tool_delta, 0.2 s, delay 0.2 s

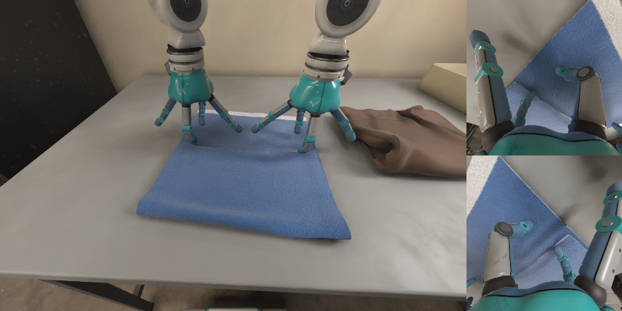R 141 221 291, 0 100 -1, -14 -1 -99, 50, tips 0 -32 123, 96 0 108, 0 32 123, -96 0 108. L -80 220 323, 0 100 -1, 14 1 99, 51, tips 0 32 123, 92 0 113, 0 -32 123, -93 0 112. Base. Head 0 43. Camera 1046, 0 68 73, 100 0 0

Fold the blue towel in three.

R499472483500500500501i500500500m500501500r500500500 L500529484500500500499t500500500i504500496m500499500r497500497 B500500500
